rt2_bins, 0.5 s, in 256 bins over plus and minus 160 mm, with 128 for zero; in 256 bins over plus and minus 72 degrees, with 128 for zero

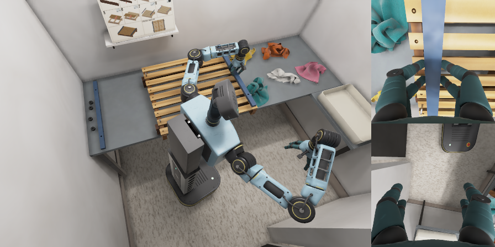R 363 -349 315, 0 0 -100, 0 100 0, 112, tips 19 -66 131, 19 66 131, -19 66 131, -19 -66 131. L 533 330 201, 0 0 -100, -97 24 0, 23, tips 19 19 130, 19 -20 131, -19 -20 131, -19 19 131. Base. Camera -307 -304 1245, 26 39 -88, 85 -53 2

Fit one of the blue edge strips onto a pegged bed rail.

0 128 128 128 128 128 128 0 128 128 128 128 128 128 128 128 128 128 128 128 163 132 126 126 128 128 236 128 128 128 128 128 128 128 128 128 128 128 128 128 128 128
